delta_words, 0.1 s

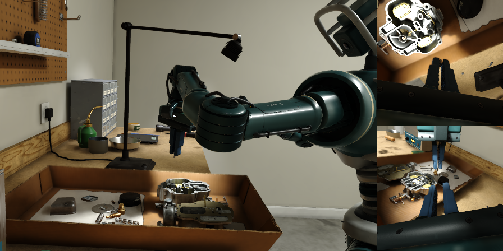R 89 186 1030, -71 21 -67, -68 -42 59, 12. L -25 217 911, -6 98 17, -80 -15 58, 6. Camera 368, 1 16 99, 100 -6 0

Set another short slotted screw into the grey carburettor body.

R right 0 tipaway 0 L left 3 down 6 near 2 tipnear 2 ccw 26 tipright 5 close 2
